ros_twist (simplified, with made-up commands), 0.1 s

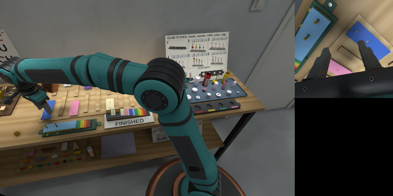R 512 664 868, 2 -3 -100, 67 75 -1, 54. Camera -89 344 1448, 67 -21 -71, -27 -96 2

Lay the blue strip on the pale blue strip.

twist: {linear: {x: 0.110, y: 0.051, z: -0.083}, angular: {x: 0.03, y: 0.09, z: 1.40}}
gripper: {position: 0.054}
